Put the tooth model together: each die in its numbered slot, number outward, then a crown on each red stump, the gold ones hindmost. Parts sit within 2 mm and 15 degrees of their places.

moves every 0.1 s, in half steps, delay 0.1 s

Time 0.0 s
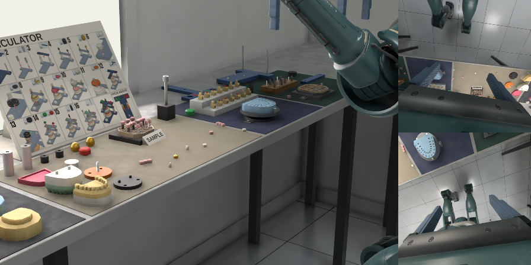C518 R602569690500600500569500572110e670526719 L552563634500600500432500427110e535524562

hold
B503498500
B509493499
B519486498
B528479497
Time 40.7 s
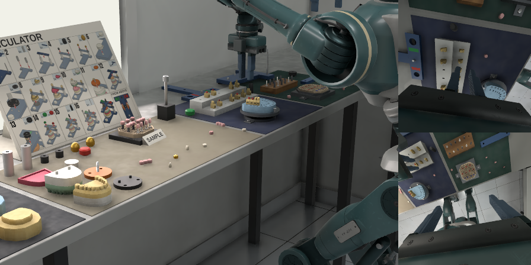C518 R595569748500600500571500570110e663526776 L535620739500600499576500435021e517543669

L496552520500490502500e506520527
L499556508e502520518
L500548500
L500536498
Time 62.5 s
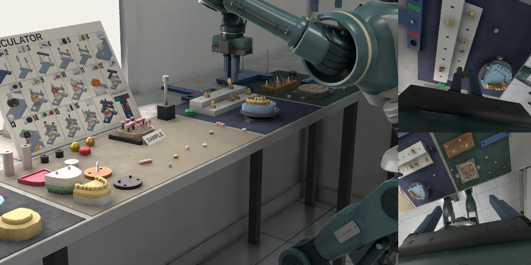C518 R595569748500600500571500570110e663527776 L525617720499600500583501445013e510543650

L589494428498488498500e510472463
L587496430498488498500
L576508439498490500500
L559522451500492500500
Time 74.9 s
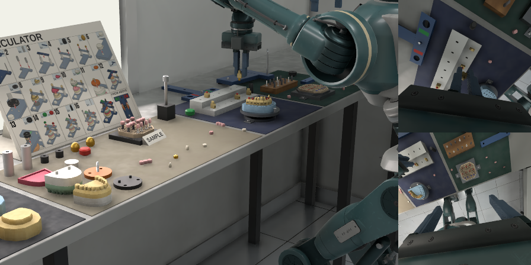C518 R595569748500600500571500570110e663526776 L531618737499600500593501464013e516543666

L530496437500460500500e500470454
L530496439500460500500e500472456
L530496439500460500500
L532496437500460498500
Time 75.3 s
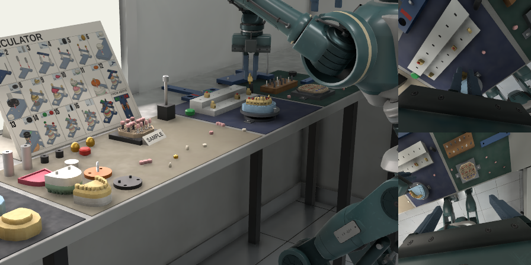C518 R595568748500600500571500570110e663527776 L538617724499600500600501492013e516537657

L530498437498460500500
L530496439498460500500
L527502444500462500500
L522516454500470500500
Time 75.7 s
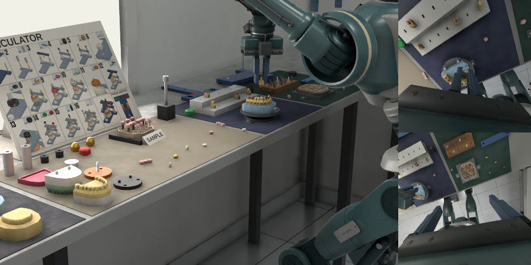C518 R595569748500600500571500570110e663526776 L544616711499600500598501521013e516532648

L515528471498482500500
L507536489498492500500e499502510
L502530496e501502514
L500516500
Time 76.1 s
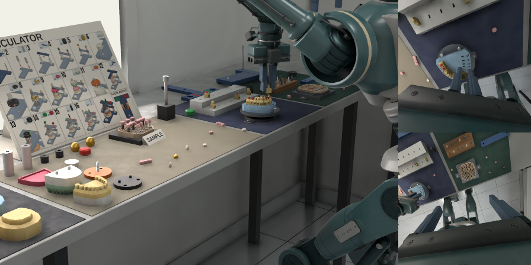C518 R595569748500600500571500570110e663527776 L548621704500600499593501535013e517531646

hold
hold
hold
L500502500500500498500
L500506498
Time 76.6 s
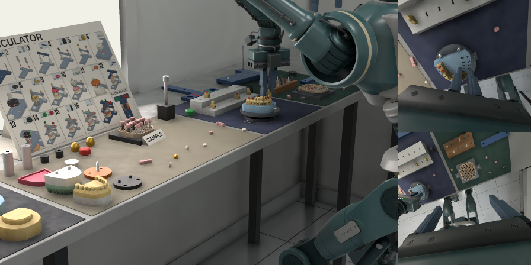C518 R595569748500600500571500570110e663526776 L548623704500600499594501535013e517531647

L500508498
L500508498
L500510498
L500512500e490514501
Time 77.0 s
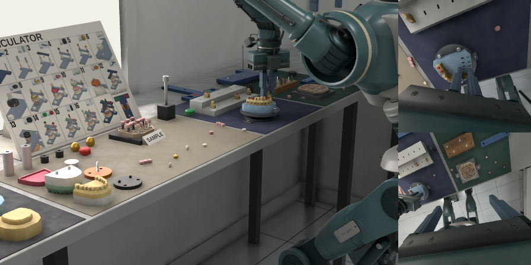C518 R595569748500600500571500570110e663526776 L548625704500600499594500535013e516532647

L500512500e486522501
L498510500e486520501
L500506500e492510499
hold
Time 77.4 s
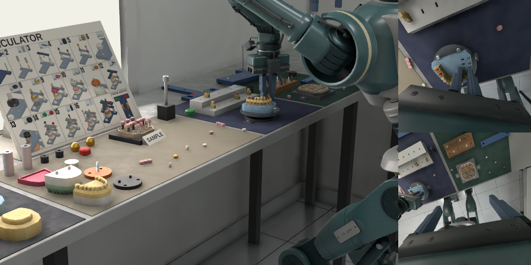C518 R595568748500600500571500570110e663527776 L548627704501600499594500535013e514535647

hold
hold
L500502500500498500510
L500502500500498500508
L500502500500500500500
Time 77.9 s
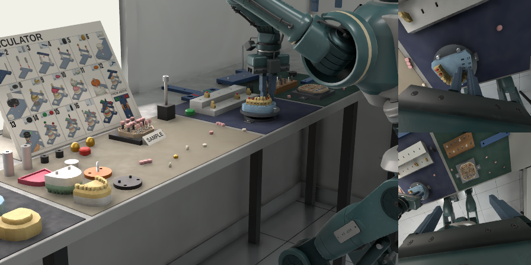C518 R595569748500600500571500570110e663527776 L548627704500600499593500536016e514536647

hold
L500496500
L500480500
L498462500
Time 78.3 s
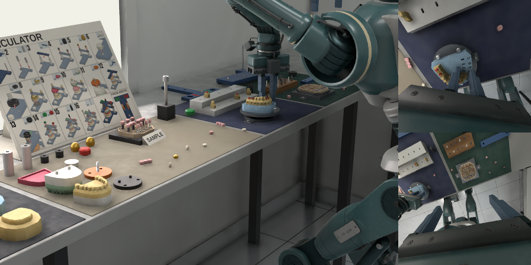C518 R595569748500600500571500570110e663527776 L548627704501600499593500536021e514536647

L490456501500508500500
L480460504500518500500
L465476509500528500500
L455494512500534500500
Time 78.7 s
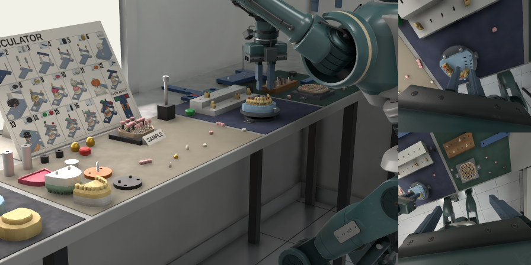C518 R595569748500600500571500570110e663527776 L545618704500600499596500528021e514534643

L451502511500538500500
L449504511500540500500
L449502511500540502500e491514493
L449502511500540502500e492512495
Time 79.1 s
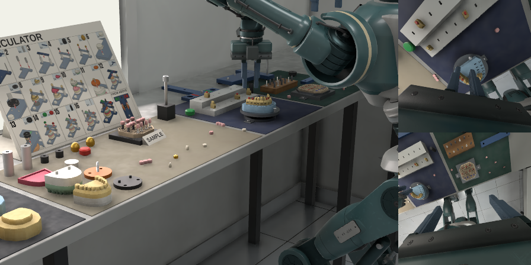C518 R595569748500600500571500570110e663527776 L535618707500600499600500500021e511539640

L451502511500540500500
L451504511500540500500
L451504511500540502500
L451502511500538502500
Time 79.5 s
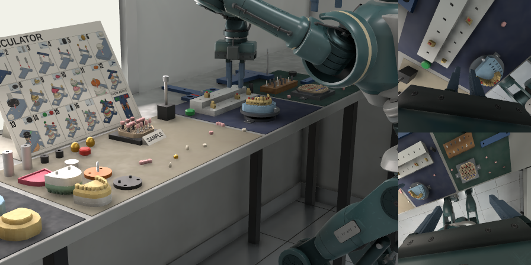C518 R595569748500600500571500570110e663526776 L524619709500600499596500472021e509543639

L451502511500538500500
L453506512500538500500
L459516508500534502500
L467528507500526502500
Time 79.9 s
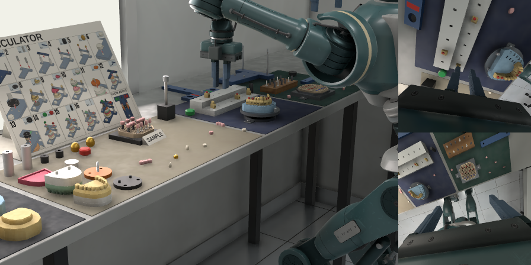C518 R595569748500600500571500570110e663526776 L514620711499600499585500447021e507547639

L482544504502514500500e495516510
L492556503502506500500
L498552500
L500540500
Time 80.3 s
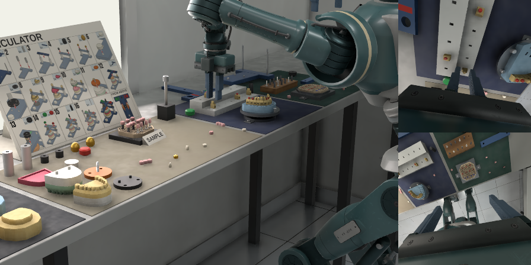C518 R595569748500600500571500570110e663527776 L510630712499600500579501439021e506550641

L500522500
hold
hold
hold
L502500500498498500500
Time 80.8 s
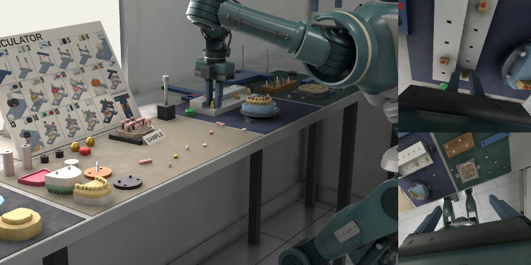C518 R595569748500600500571500570110e663527776 L510634712498600500579501439021e505553642

L504502498498498498487
hold
L500502500
hold
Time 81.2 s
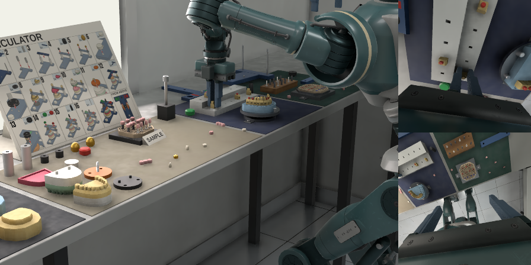C518 R595569748500600500571500570110e663527776 L511634712499600499580500440013e505553642

L500498500
L500482500
L502460500500500500504
L506436499
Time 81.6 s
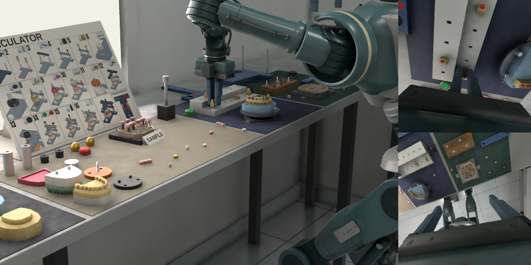C518 R595569748500600500571500570110e663527776 L511631712499600499580500440013e505552642

L512428497500498500500
L518446496500486500500
L522470496500472500500e510474497
L531488495500464500500
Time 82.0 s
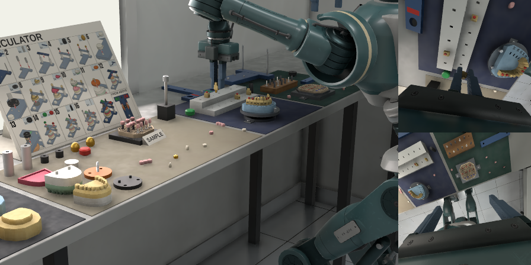C518 R595569748500600500571500570110e663527776 L514619711499600499584500445013e507548639

L537494495500462500500
L539498494500460500500
L539496494500460500500
L539496492500460498500
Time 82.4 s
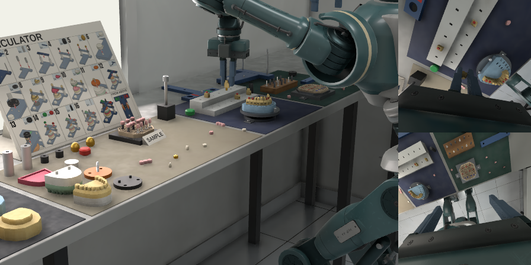C518 R595569748500600500571500570110e663526776 L521618710499600499596501471013e508544639

L539496492500462498500
L539498494500462500500
L541498494500460500500
L541496494500460500500e513476507
